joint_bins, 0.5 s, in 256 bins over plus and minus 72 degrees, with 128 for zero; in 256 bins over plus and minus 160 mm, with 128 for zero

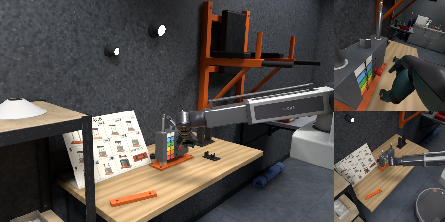R joints -42 78 149 -44 -85 140, 618 316 111, 43 5 -90, 13 -99 0, 28, tips 15 15 122, 15 82 123, 7 34 80, -8 30 72, -18 31 65. Torso joints 700. Base. Camera -374 1196 586, 77 -60 -21, -61 -79 2

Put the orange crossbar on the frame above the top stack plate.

114 129 159 137 127 100 95 128 128 128 128 126 129 128 130 133 128 130 132 128 128 131 128 128 128 128
